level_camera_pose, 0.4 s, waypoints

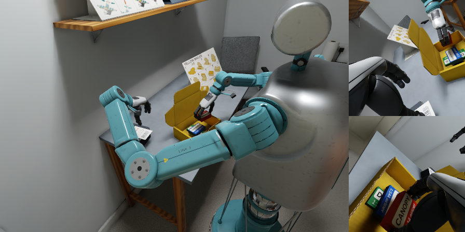R 135 621 834, -10 98 15, -83 1 -56, 68, tips 15 6 124, 21 89 125, 4 90 125. L -163 492 667, 7 98 16, -36 18 -92, 62, tips 15 -8 125, 21 -86 125, 4 -85 125. Base. Camera 734, -3 60 80, 100 5 0
R534655459490598515417501444068t500500500i500500500m500500500 L459623417507598516464518408062t500500500i500500500m500500500 B500500500

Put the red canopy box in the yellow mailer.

R525657451488598513427500432054t501523498i499484499m500492499
